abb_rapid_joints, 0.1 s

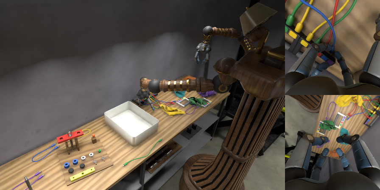R joints 45 105 -72 120 112 -97 90, 536 -125 486, 0 0 -100, 98 -20 0, 44, tips 0 -32 178, 31 0 179, 0 31 178, -32 0 179. L joints 44 78 -110 72 87 -61 36, 791 322 23, 7 -10 -99, -99 -11 -6, 163, tips 0 148 155, 17 0 178, 0 -34 132, -24 0 181. Torso joints 399. Base. Camera -479 1331 1170, 66 -52 -54, -59 -81 5
T_ROB_R: MoveAbsJ [45.0,105.1,-72.3,120.0,111.6,-97.2,90.5], vmax, fine, tool0;
T_ROB_R: g_MoveTo 43.5;
T_ROB_R: Set_thumb [0.0,-31.7,178.5];
T_ROB_R: Set_index [31.5,-0.1,178.6];
T_ROB_R: Set_middle [0.2,31.4,178.5];
T_ROB_R: Set_ring [-31.7,-0.1,178.7];
T_ROB_L: MoveAbsJ [43.7,78.1,-110.1,71.9,87.3,-60.9,36.1], vmax, fine, tool0;
T_ROB_L: g_MoveTo 162.7;
T_ROB_L: Set_thumb [0.0,148.1,154.7];
T_ROB_L: Set_index [16.8,0.1,178.1];
T_ROB_L: Set_middle [0.1,-34.2,132.3];
T_ROB_L: Set_ring [-23.8,0.1,181.2];
Set_torso [398.8];
Set_base [0.0,0.0,0.0];

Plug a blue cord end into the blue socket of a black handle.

T_ROB_R: g_MoveTo 43.6;
T_ROB_R: Set_thumb [0.0,-31.8,178.5];
T_ROB_R: Set_index [31.3,-0.1,178.8];
T_ROB_R: Set_middle [0.2,31.5,178.5];
T_ROB_R: Set_ring [-31.8,0.0,178.7];
T_ROB_L: MoveAbsJ [41.8,79.3,-112.2,73.0,83.6,-61.5,37.8], vmax, fine, tool0;
T_ROB_L: g_MoveTo 162.6;
T_ROB_L: Set_thumb [0.0,148.4,154.5];
T_ROB_L: Set_index [10.8,3.1,178.1];
T_ROB_L: Set_middle [0.1,-34.3,132.3];
T_ROB_L: Set_ring [-11.9,5.1,177.2];
